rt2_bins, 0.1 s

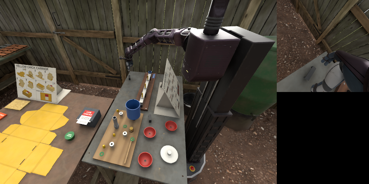R 464 -526 114, -2 28 -96, 6 -96 -28, 63, tips 13 1 104, 20 77 105, 5 77 106, -9 34 55, -18 33 50. Base. Camera 383 585 758, 0 -76 -65, -100 3 -3

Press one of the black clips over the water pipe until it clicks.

0 128 128 119 128 128 128 55 128 128 128 128 128 128 128 128 128 128 128 128 128 128 128 128 128 128
